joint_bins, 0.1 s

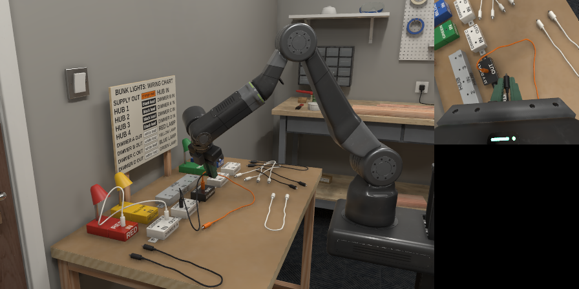R joints -23 43 83 -25 69 -34, 568 60 124, -3 -45 -89, -94 32 -12, 12. Torso joints 425. Base. Camera 81 1183 567, 37 -89 -27, -92 -38 -1

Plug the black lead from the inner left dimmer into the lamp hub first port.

134 126 121 141 123 129 0 128 128 128 128
